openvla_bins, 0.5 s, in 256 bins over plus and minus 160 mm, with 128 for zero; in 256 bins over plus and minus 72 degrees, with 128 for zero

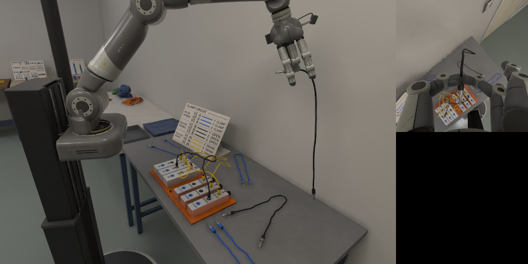R 348 -223 804, 40 83 39, -14 48 -86, 0, tips 0 -14 158, 30 95 176, 0 9 161, -30 95 176. Base. Camera 1619, 3 -91 -41

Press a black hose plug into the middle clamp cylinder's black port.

128 128 128 128 128 128 0 128 128 128 128 128 128 128 128 128 128 128 128 128 128 128
